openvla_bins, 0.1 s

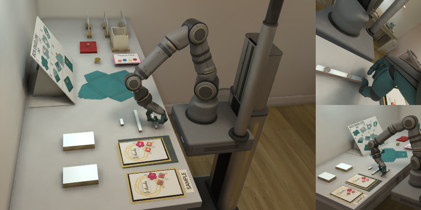R -7 78 1408, -7 81 58, 96 20 -17, 7, tips 15 26 91, 15 54 91, 5 36 62. Base. Camera 900, 7 -81 -58

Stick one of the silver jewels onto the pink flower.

128 129 129 128 128 128 21 128 128 128 128 128 128 128 128 128 128 128 128
